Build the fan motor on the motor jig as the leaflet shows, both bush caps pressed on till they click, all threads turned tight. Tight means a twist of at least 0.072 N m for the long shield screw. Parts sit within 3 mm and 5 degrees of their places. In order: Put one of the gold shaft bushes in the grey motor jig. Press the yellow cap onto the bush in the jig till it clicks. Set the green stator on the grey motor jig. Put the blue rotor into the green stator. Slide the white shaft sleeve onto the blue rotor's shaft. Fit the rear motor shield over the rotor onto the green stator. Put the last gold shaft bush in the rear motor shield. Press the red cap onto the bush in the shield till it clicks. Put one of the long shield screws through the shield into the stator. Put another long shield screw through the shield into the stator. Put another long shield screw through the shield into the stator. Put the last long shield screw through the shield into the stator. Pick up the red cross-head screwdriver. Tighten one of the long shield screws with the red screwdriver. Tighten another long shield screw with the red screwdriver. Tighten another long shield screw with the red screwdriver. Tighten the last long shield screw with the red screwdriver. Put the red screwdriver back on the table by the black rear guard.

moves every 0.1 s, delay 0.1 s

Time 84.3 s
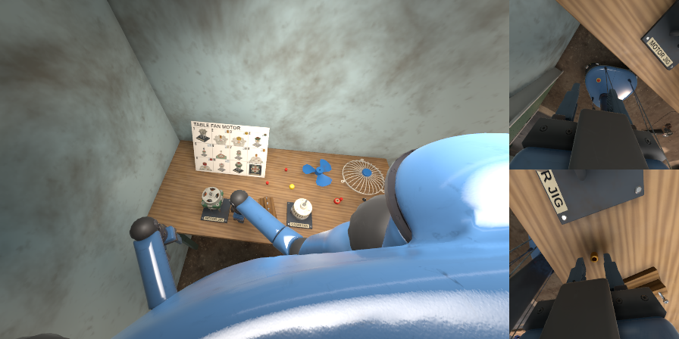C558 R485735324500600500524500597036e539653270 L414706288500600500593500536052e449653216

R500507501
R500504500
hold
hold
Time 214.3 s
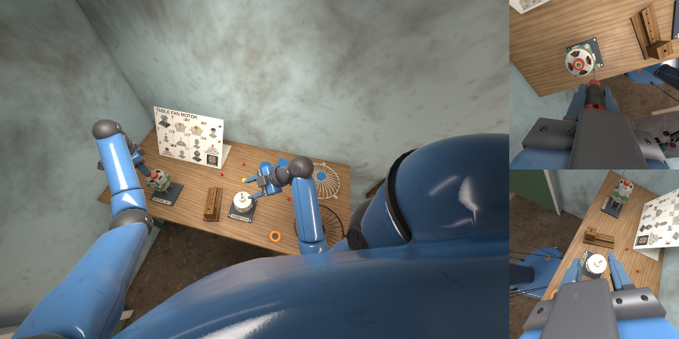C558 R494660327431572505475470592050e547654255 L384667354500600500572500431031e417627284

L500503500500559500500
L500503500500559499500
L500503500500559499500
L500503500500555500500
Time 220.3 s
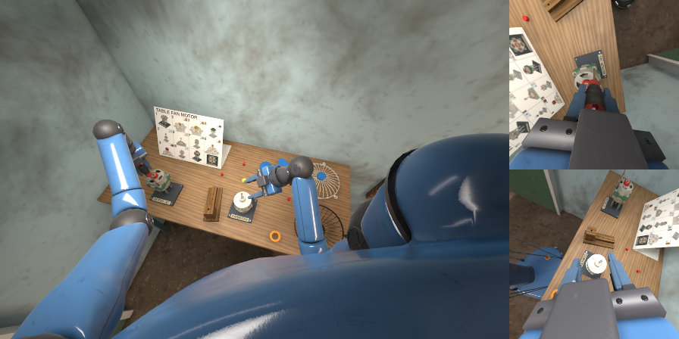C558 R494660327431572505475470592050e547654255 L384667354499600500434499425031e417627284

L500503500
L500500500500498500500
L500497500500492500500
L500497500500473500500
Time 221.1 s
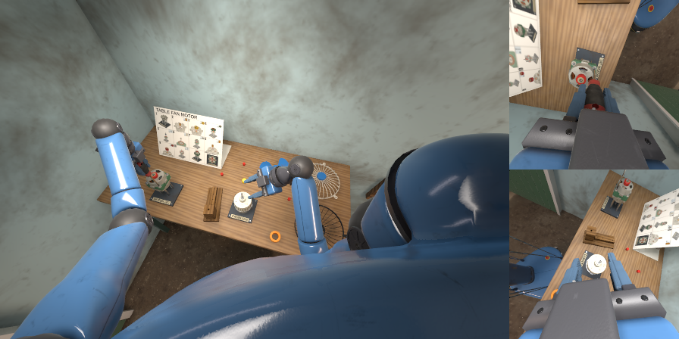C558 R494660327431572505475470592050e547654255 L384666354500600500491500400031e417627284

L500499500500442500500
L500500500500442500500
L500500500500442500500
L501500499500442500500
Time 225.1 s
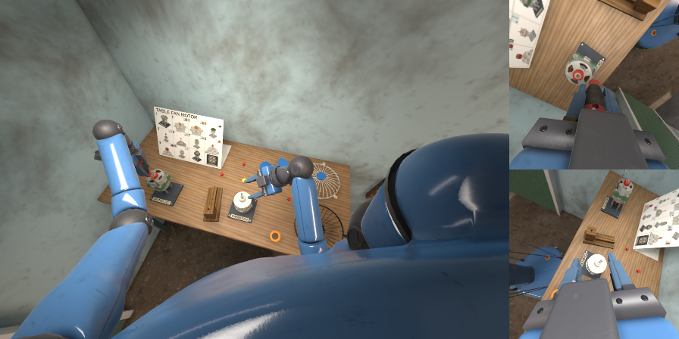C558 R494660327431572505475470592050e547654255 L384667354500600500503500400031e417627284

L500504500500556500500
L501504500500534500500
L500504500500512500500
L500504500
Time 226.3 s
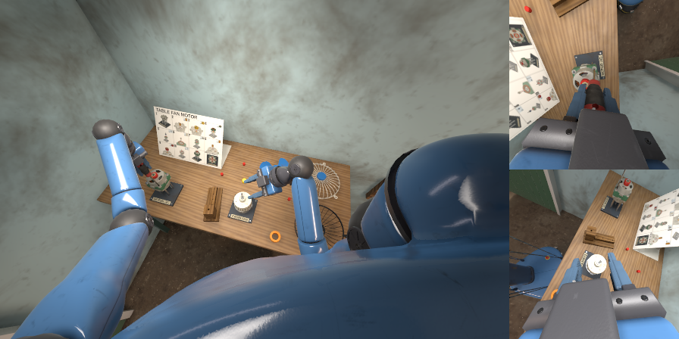C558 R494660327431573505475470592050e548654254 L384667353500600500450500413031e417627283

L501499499500442500500
L500499500500443500500
L500500500500443500500
L500500500500442500500
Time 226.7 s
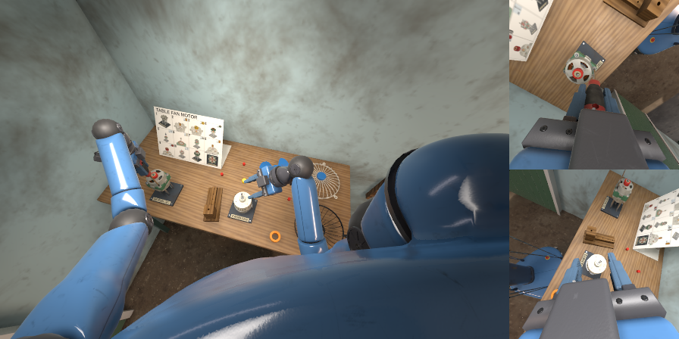C558 R494660327431572505475470592050e547654255 L384666354500600500534500406031e417627284

L500500499500442500500
L501499499500442500500
L501499499500443500500
L501499500500443500500
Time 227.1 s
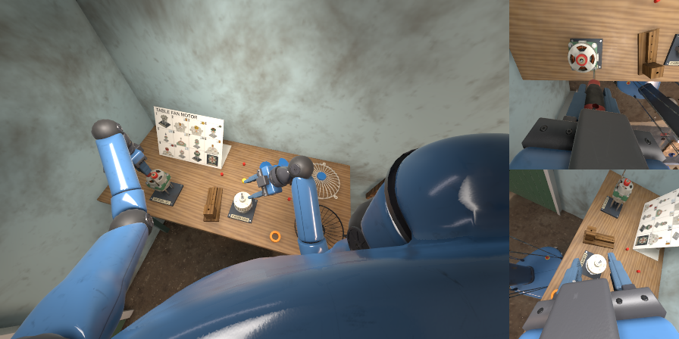C558 R494660327431572505475470592050e548654254 L384667353500600500595500468031e417627283

L500500500500442500500
L500500500500442500500
L500499500500442500500
L500499500500442500500
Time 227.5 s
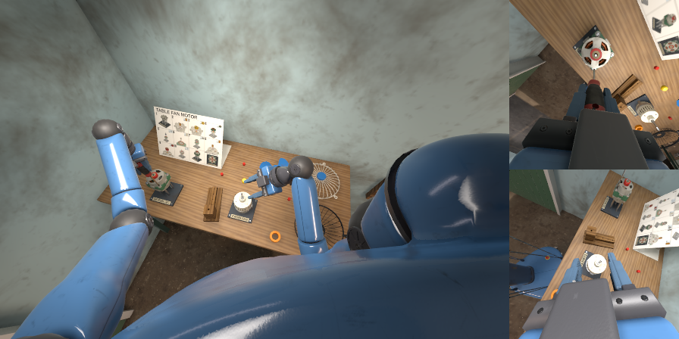C558 R494660327431572505475470592050e547654255 L384667353500600500590500543031e417627283

L500499500500443500500
L500499500500443500500
L500499500500442500500
L500500500500442500500
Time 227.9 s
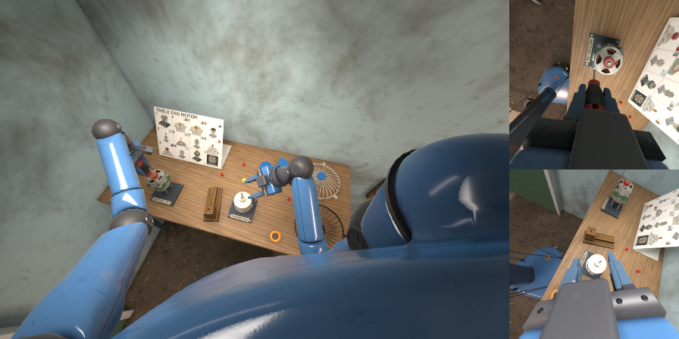C558 R494660327431572505475470592050e547654255 L384666354500600500524500597031e417627284

L500500500500442500500
L500499500500442500500
L500500500500447500500
L500503500500467501500
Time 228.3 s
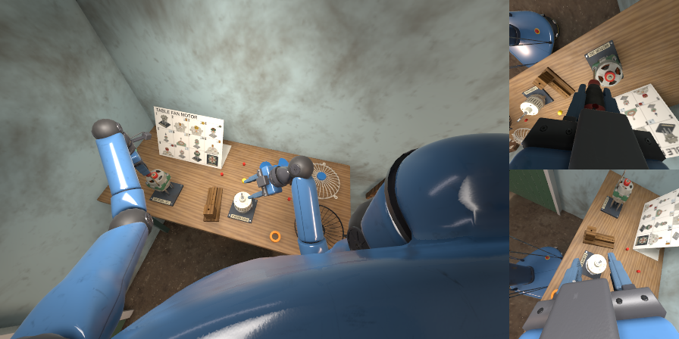C558 R494660327431572505475470592050e547654255 L384667354500600500431501572031e417627284

L501505499500493501500
L501505500500523500500
L500504500500547499500
L500504500500557499500
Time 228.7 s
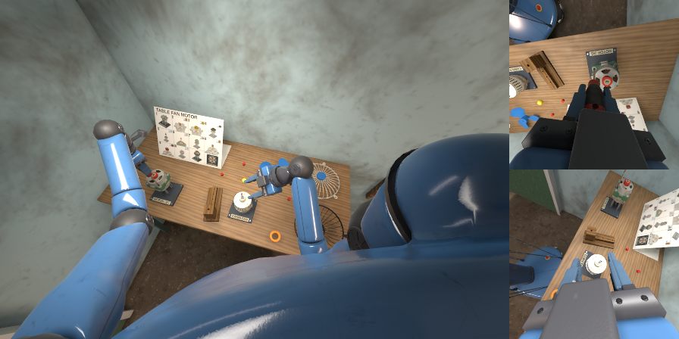C558 R494660327431572505475470592050e547654255 L384667354499600500417499555031e417627284

L500504500500559499500
L500504500500560499500
L500504500500560500500
L501504500500559500500
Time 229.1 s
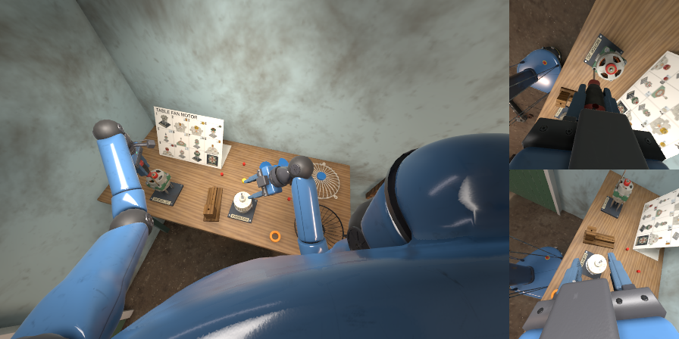C558 R494660327431572505475470592050e547654255 L384667354500600500498500600031e417627284

L500504500500559500500
L500504500500559499500
L500504500500560499500
L500504500500560499500
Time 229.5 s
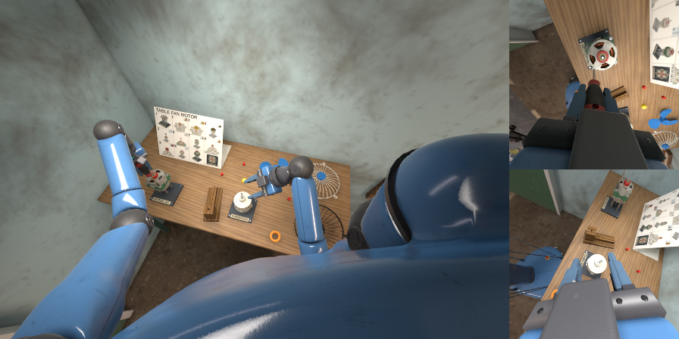C558 R494660327431572505475470592050e547654255 L384667354500600500577500564031e417627284

L500504500500560500500
L500504500500559500500
L500504500500559500500
L500504500500559499500
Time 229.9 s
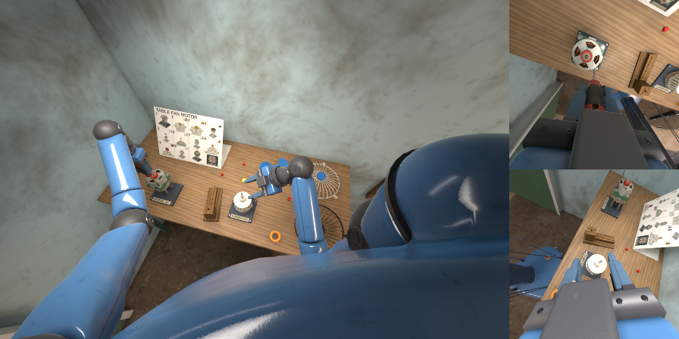C558 R494660327431572505475470592050e547654255 L384667354500600500598500480031e417627284

L500505500500560499500
L500505500500560499500
L500505500500559500500
L500505501500559500500
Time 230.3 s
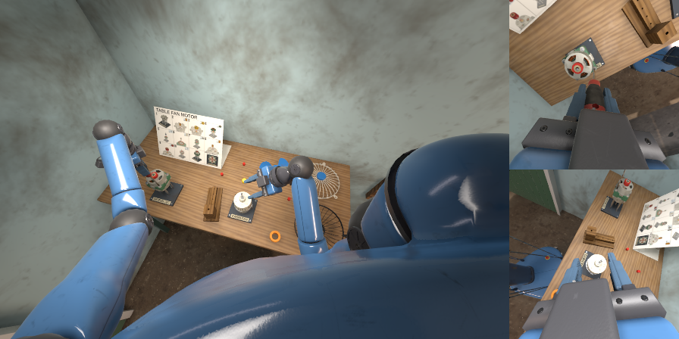C558 R494660328431572505475470592050e547654255 L384667354500600500546500411031e417627284

L500505501500559499500
L500505501500560499500
L500505500500556499500
L501505500500535500500
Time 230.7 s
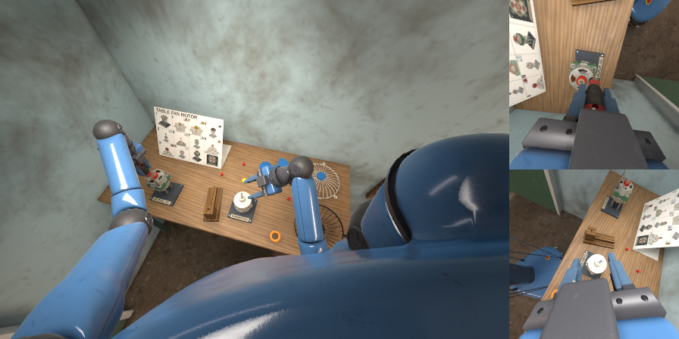C558 R494660327431572505475470592050e547654255 L383667354500600500459500409031e417627284

hold
hold
L500505500500501499500
hold
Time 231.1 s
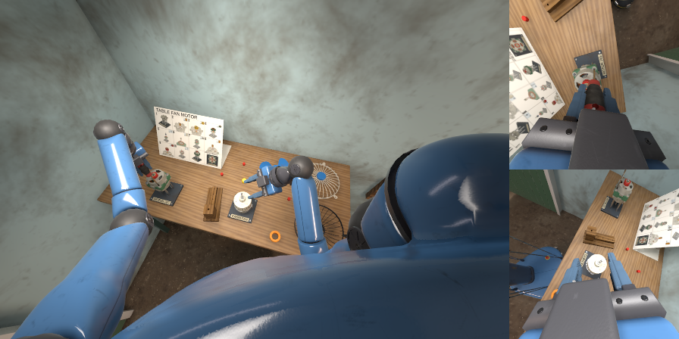C558 R494660327431572505475470592050e547654255 L384667354499600500434499425031e417627284

L500504500
L500501500500498499500
L500498500500492499500
L500498500500473500500
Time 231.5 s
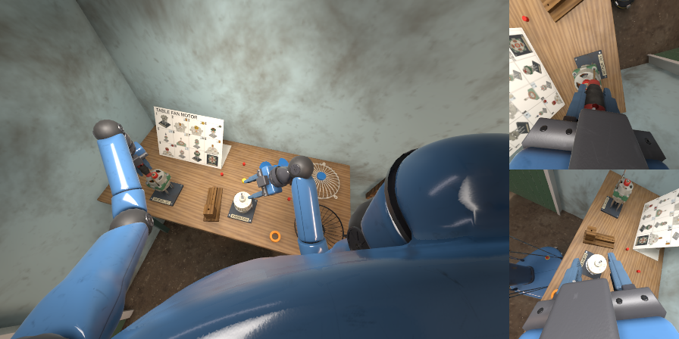C558 R494660327431572505475470592050e547654255 L384667354500600500435500424031e417627284

L501498500500453500500
L501498499501445500500
L501498499501443500500
L501499500500442500500
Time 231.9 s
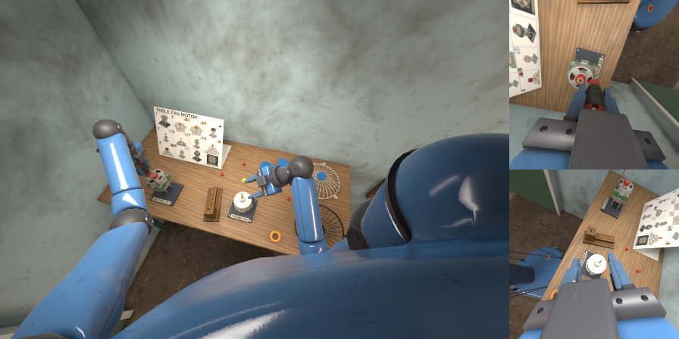C558 R494660327431572505475470592050e548654255 L384667354500600500490500401031e417627283

L500500500500442500500
L500500500500442500500
L500500500500442500500
L500499500500443500500
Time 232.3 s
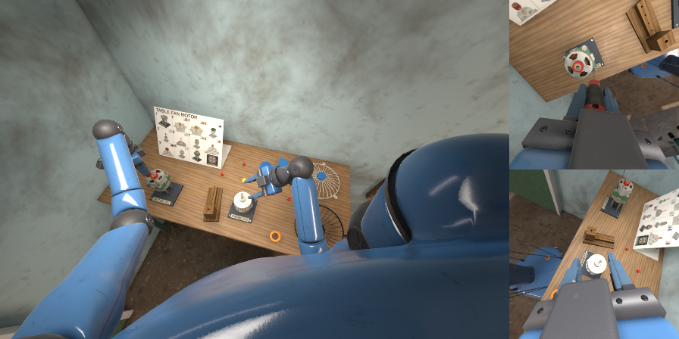C558 R494660327431572505475470592050e547654255 L384667353500600500571500430031e417627283

L500499500500443500500
L501499499500442500500
L501499499500442500500
L500500500500442500500
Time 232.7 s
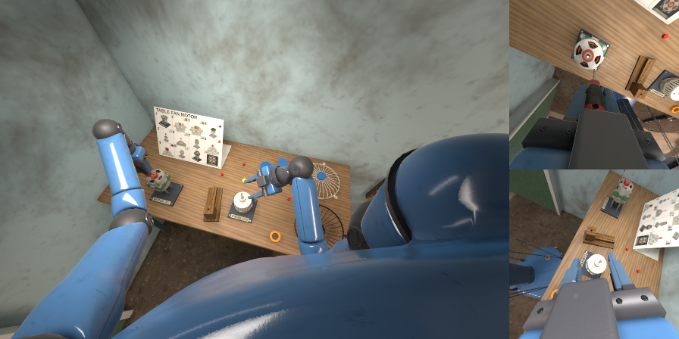C558 R494660327431572505475470592050e547654255 L384667354500600500599500511031e417627284

L500500500500442500500
L500499500500442500500
L500499500500442500500
L500499500500442500500
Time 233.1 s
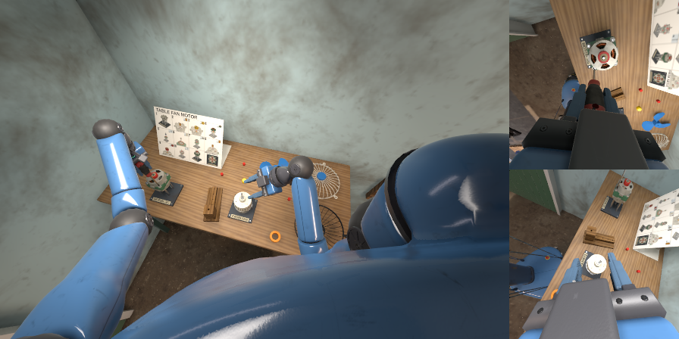C558 R494660327431572505475470592050e547654255 L384667354500600499554500584031e417627284

L500500500500443500500
L500500500500443500500
L500499500500442501500
L500499500500442501500
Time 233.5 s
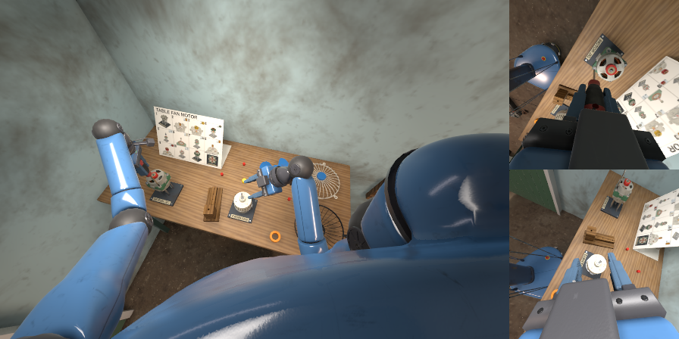C558 R494660327431572505475470592050e547654255 L384667354500600499480501598031e417627284

L500500500500447500500
L500503499501467500500
L500506499501492500500
L501506500500522500500
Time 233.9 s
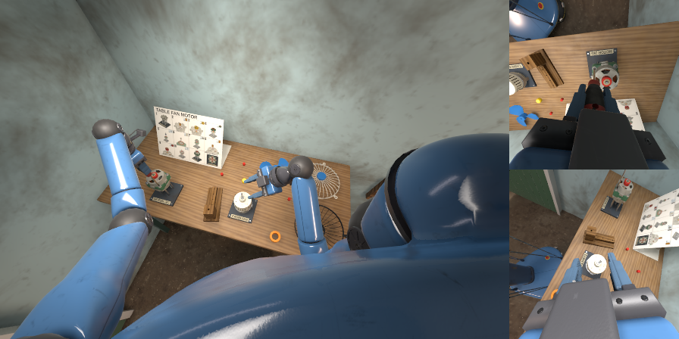C558 R494660327431572505475470592050e547654255 L384667354500600500414500550031e417627283

L501505500500547500500
L500505500500557500500
L500505501499558499500
L500505501499558499500
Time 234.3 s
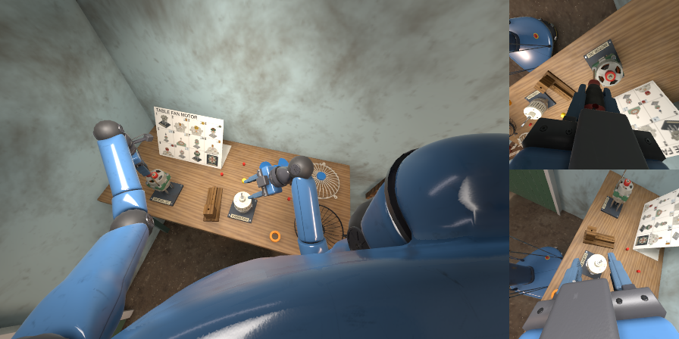C558 R494660328431572505475470592050e547654255 L384667354499600500454499589031e417627284

L500505500500559499500
L500505499500559499500
L501505499500559500500
L501505500500558500500
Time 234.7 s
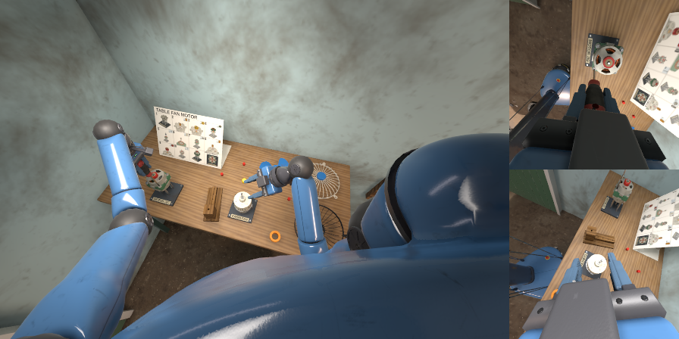C558 R494660327431572505475470592050e547654255 L384667354500600500539500592031e417627284

L500505500500559499500
L500505500500559499500
L500505500500559499500
L500505500500559499500
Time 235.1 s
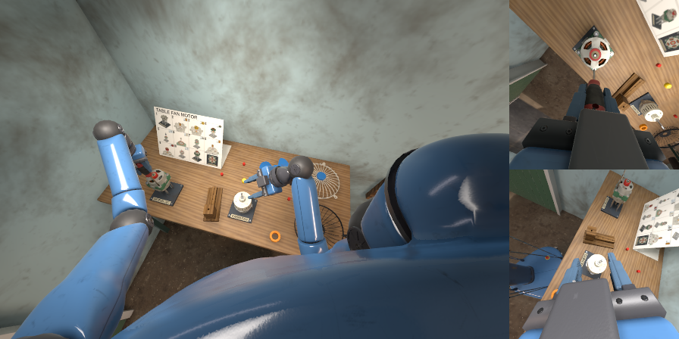C558 R494660328431572505475470592050e547654255 L384667354500600500596500528031e417627284

L500505500500555500500
L501505500500535500500
hold
hold
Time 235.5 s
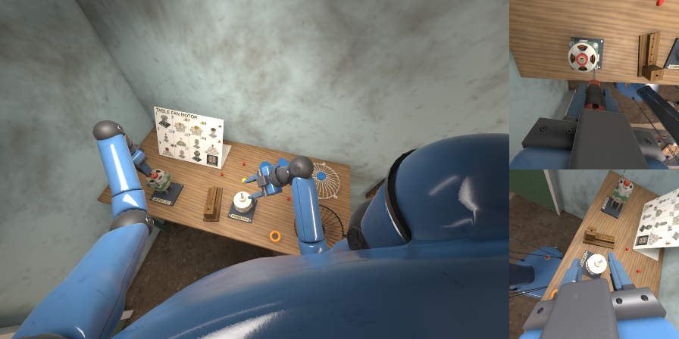C558 R494660328431572505475470592050e547654255 L384667354500600500592501461031e417627284

hold
L500503501500500499500
L500502501500498499500
L500498500
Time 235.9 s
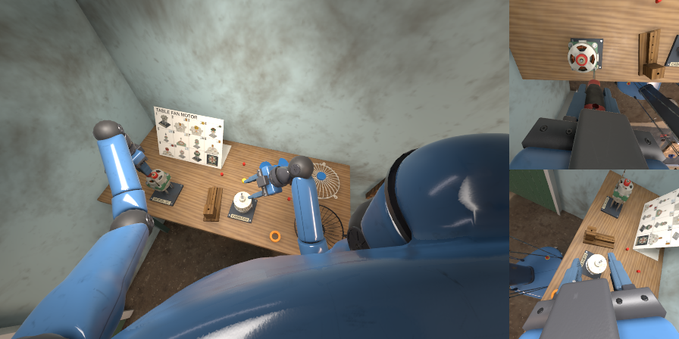C558 R494660327431572505475470592050e547654255 L384667354499600500591500459031e417627284

L500495500500496499500
L498494499500477500500
L495496496500457500500
L491497494500449500500
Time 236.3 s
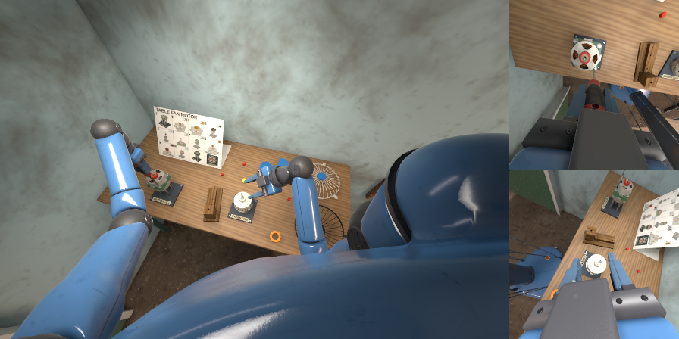C558 R494660327431572505475470592050e548654254 L383666353500600500599500483031e417627283

L486497494500447500500
L481497497500447500500
L479498500500447500500
L479499505500447500500
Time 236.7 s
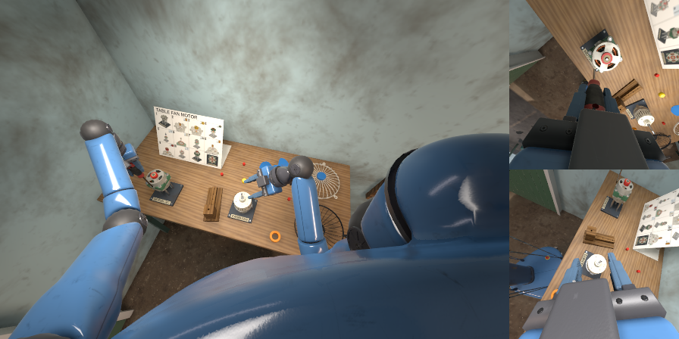C558 R494660327431572505475470592050e547654255 L376665351500600500580500560031e414626283

L481500510500447500500
L485500512500447500500
L489500513500447501500
L493499510500446501500
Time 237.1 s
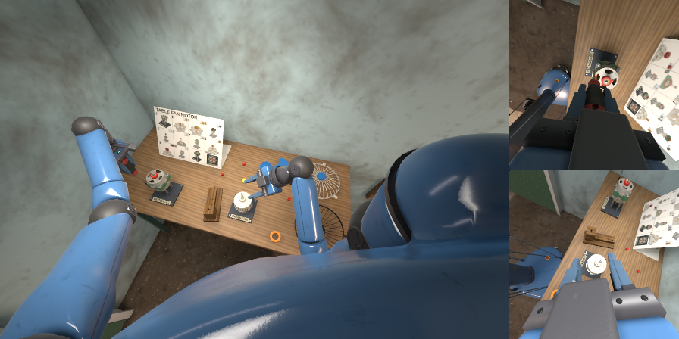C558 R494660327431573505475470592050e548654255 L369665356501600499510501599031e409619287

L497499507501447501500
L499500503501447500500
L499500501500446500500
L499499500500447500500
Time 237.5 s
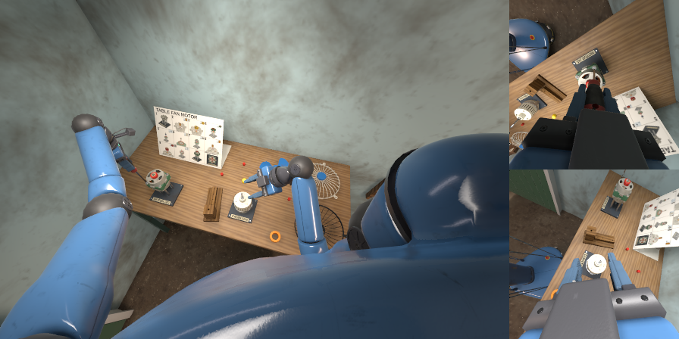C558 R494660327431572505475470592050e547654254 L367666358500600500434500575031e407615290

L500499500500447500500
L501499499500447500500
L500499500500450501500
L500499500500469500500
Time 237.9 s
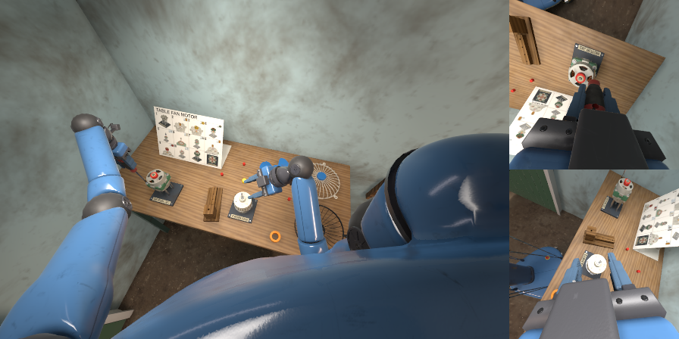C558 R494660327431572505475470592050e548654255 L367665358500600500400500504031e407614290

L500499500500490500500
hold
hold
L501500499
L501501498
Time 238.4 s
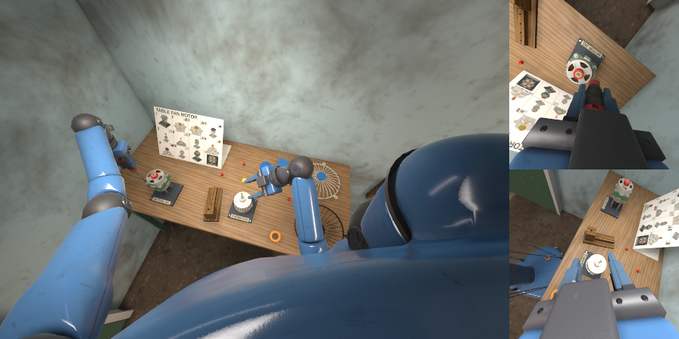C558 R494660327431572505475470592050e547654255 L367665358500600500401500486031e407614290

L500503499
L500505500500503500500
L500504500500523500500
L501503499500545500500
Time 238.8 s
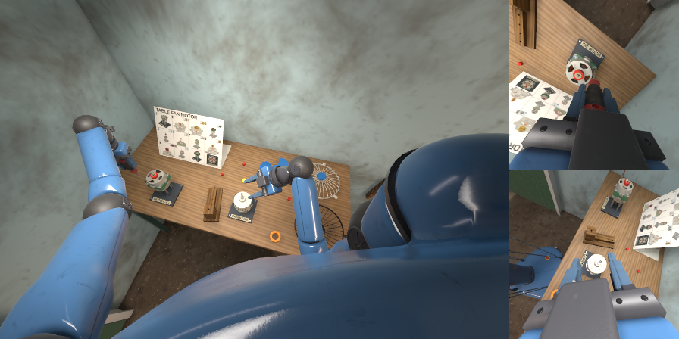C558 R494660327431572505475470592050e547654255 L367667358500600500401500488031e407615290

L501503499500553500500
L500503500500555500500
L500503500499556499500
L500503500500556500500
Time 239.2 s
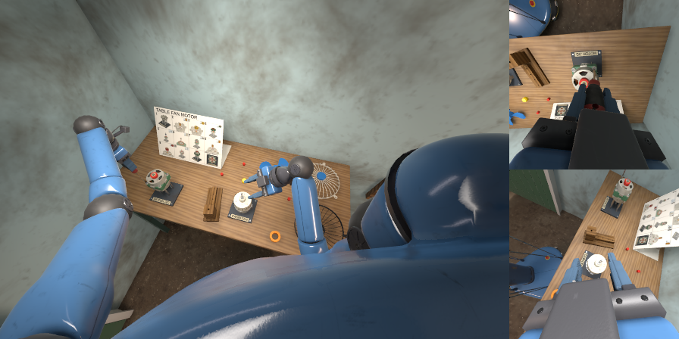C558 R494660327431572505475470592050e547654255 L367667358499600500419499558031e407615290

L501503499500556500500
L500503500500555500500
L500503500500555500500
L500503500500556500500
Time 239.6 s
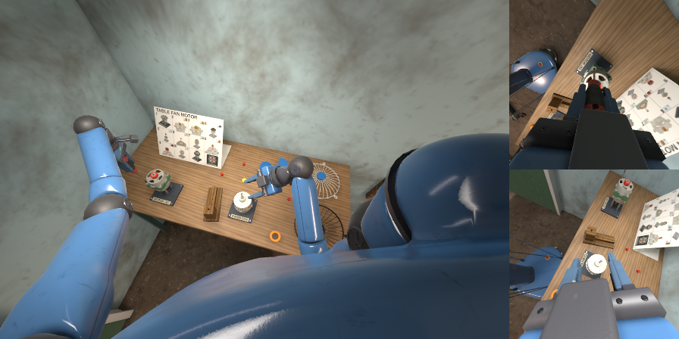C558 R494660327431572505475470592050e547654255 L367667358500600500490500599031e407615290

L500503500500556500500
L500503500500556500500
L500503499500556500500
L500503499500555500500
